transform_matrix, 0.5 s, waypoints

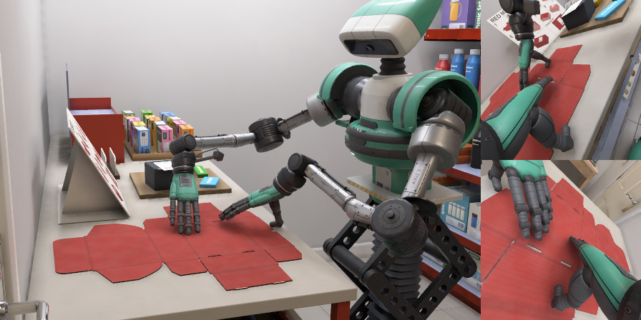R 533 -155 877, 2 -9 -100, 12 99 -9, 96, tips 13 16 107, 27 144 96, 1 156 99, -17 145 98, -38 124 84. L 357 -70 879, 1 -10 -99, -84 55 -7, 96, tips 18 -14 108, 27 -143 97, 4 -153 102, -17 -145 97, -38 -124 85. Base. Camera 840 1270 1379, -29 -93 -22, -95 30 1
right matrix: -0.993 0.119 0.016 0.533 0.117 0.989 -0.093 -0.155 -0.026 -0.090 -0.996 0.877; gripper: 0.096; thumb: 0.013 0.016 0.107; index: 0.027 0.144 0.096; middle: 0.001 0.156 0.099; ring: -0.017 0.145 0.098; little: -0.038 0.124 0.084
left matrix: -0.549 -0.835 0.014 0.357 -0.832 0.546 -0.100 -0.070 0.076 -0.067 -0.995 0.879; gripper: 0.096; thumb: 0.018 -0.014 0.108; index: 0.027 -0.143 0.097; middle: 0.004 -0.153 0.102; ring: -0.017 -0.145 0.097; little: -0.038 -0.124 0.085
base: 0.000 0.000 0.000

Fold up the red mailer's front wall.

right matrix: -0.993 0.114 -0.010 0.531 0.115 0.984 -0.137 -0.158 -0.006 -0.138 -0.990 0.862; thumb: 0.015 0.015 0.107; index: 0.027 0.146 0.095; middle: 0.003 0.143 0.112; ring: -0.017 0.144 0.099; little: -0.039 0.125 0.083
left matrix: -0.522 -0.727 0.446 0.362 -0.833 0.548 -0.081 -0.070 -0.186 -0.413 -0.892 0.890; thumb: 0.016 -0.016 0.107; index: 0.027 -0.142 0.098; little: -0.038 -0.123 0.085
